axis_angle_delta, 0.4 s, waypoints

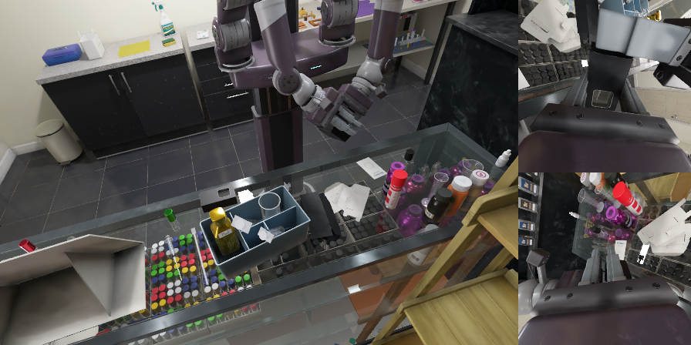R 484 39 193, 33 70 -63, 41 -71 -57, 14. L 420 20 153, 34 -72 -61, -34 -70 63, 55. Base. Camera 1047 -313 682, -70 10 -70, 25 96 -11

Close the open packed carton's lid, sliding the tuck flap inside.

right position: 0.3 -0.2 -0.1; rotation: -0.35 -0.76 0.56 1.8
left position: 0.0 0.0 0.0; gripper: 5.1
